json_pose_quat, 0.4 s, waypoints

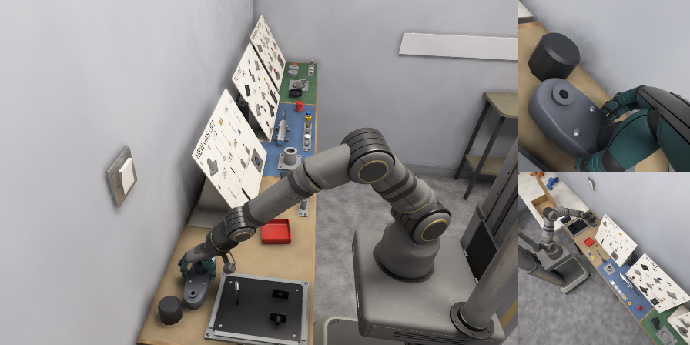R 578 108 29, 0 0 -100, 100 -1 0, 52, tips 13 7 105, 20 72 105, 6 72 105. Base. Camera 354 669 807, 10 -79 -61, -99 -14 1
{"arm": {"position": [0.578, 0.108, 0.029], "rotation": [0.000, 0.711, 0.704, 0.000], "gripper": 0.052, "thumb": [0.013, 0.007, 0.105], "index": [0.020, 0.072, 0.105], "middle": [0.006, 0.072, 0.105]}, "base": [0.000, 0.000, 0.000]}

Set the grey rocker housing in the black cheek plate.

{"arm": {"position": [0.578, 0.109, 0.078], "rotation": [0.001, 0.711, 0.704, 0.002], "gripper": 0.038, "thumb": [0.015, 0.034, 0.100], "index": [0.019, 0.057, 0.104], "middle": [0.005, 0.058, 0.103]}}
